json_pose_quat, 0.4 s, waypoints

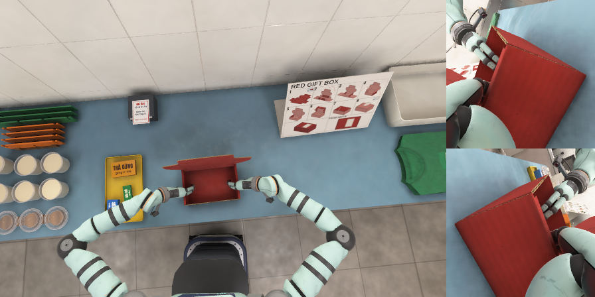R 530 -125 832, 32 20 -92, -15 97 16, 57, tips 13 5 104, 18 74 105, 3 74 106. L 507 113 831, 36 -14 -92, -3 99 -16, 57, tips 13 -5 105, 18 -75 105, 3 -74 105. Base. Camera 429 -63 1990, 21 0 -98, -2 -100 0
{"right": {"position": [0.530, -0.125, 0.832], "rotation": [0.170, -0.062, 0.979, 0.094], "gripper": 0.057, "thumb": [0.013, 0.005, 0.104], "index": [0.018, 0.074, 0.105], "middle": [0.003, 0.074, 0.106]}, "left": {"position": [0.507, 0.113, 0.831], "rotation": [0.181, -0.032, 0.980, -0.077], "gripper": 0.057, "thumb": [0.013, -0.005, 0.105], "index": [0.018, -0.075, 0.105], "middle": [0.003, -0.074, 0.105]}, "base": [0.000, 0.000, 0.000]}

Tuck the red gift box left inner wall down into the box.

{"right": {"position": [0.536, -0.126, 0.836], "rotation": [0.148, -0.066, 0.978, 0.134], "index": [0.018, 0.075, 0.105]}, "left": {"position": [0.512, 0.115, 0.836], "rotation": [0.160, -0.024, 0.979, -0.120], "index": [0.018, -0.074, 0.105]}}
